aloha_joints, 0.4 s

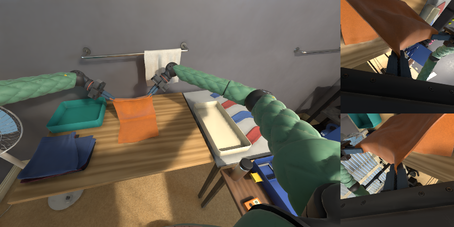R joints 69 35 -72 84 122 -71 41, 838 -30 1018, -27 76 -60, -16 -64 -75, 3. L joints 91 47 -106 83 -31 68 18, 838 200 1017, -27 -76 -59, 16 -64 75, 3. Torso joints 729. Base. Camera 148 -16 1493, 71 -15 -69, -21 -98 0
[1.587, 0.812, -1.842, 1.446, -0.547, 1.186, 0.317, 0.03, 1.212, 0.608, -1.253, 1.469, 2.122, -1.245, 0.715, 0.03, 0.729, 0.000, 0.000, 0.000]

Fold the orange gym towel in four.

[1.581, 0.811, -1.841, 1.443, -0.548, 1.184, 0.314, 0.03, 1.205, 0.608, -1.252, 1.468, 2.118, -1.240, 0.707, 0.03, 0.729, 0.000, 0.000, 0.000]
